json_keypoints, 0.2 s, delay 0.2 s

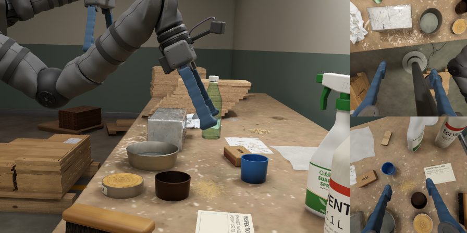R 690 -311 170, 44 -9 -89, -19 -98 0, 100. L 413 49 301, 0 0 -100, -36 -93 0, 124. Camera 581 -1036 309, 5 98 -19, 100 -5 3
{"right": {"points": [637.0, -300.3, 277.6, 701.4, -251.8, 170.4, 678.0, -369.4, 170.2]}, "left": {"points": [413.0, 48.8, 420.8, 387.0, -18.4, 300.8, 439.1, 115.8, 300.8]}}

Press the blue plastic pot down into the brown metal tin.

{"right": {"points": [697.1, -238.7, 217.8, 773.9, -188.3, 120.0, 758.0, -307.2, 119.7]}, "left": {"points": [413.1, 48.9, 420.8, 387.0, -18.4, 300.8, 439.1, 115.9, 300.7]}}
